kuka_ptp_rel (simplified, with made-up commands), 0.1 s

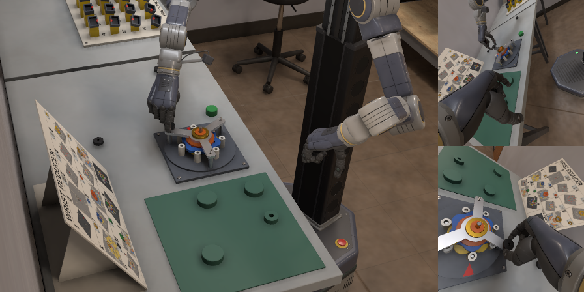R joints 37 54 -83 89 48 -58 8, 530 -57 79, 0 -1 -100, 76 65 0, 14, tips 15 26 124, 16 65 125, 6 45 63, -10 42 56, -22 42 51. L joints 76 40 -48 92 74 -114 -77, 375 356 132, 0 0 -100, -26 97 0, 50, tips 15 -2 125, 15 -90 125, 6 -44 74, -10 -41 66, -21 -39 60. Torso joints 661. Base. Camera 1349 1070 1125, -52 -58 -63, -77 64 4

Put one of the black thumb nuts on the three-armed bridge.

R: GRIP(16.7)
R: SET_thumb({thumb_x -0.4, thumb_y -12.5, thumb_z 2.4})
R: SET_index({index_x -1.5, index_y 12.1, index_z 3.0})
L: GRIP(50.0)
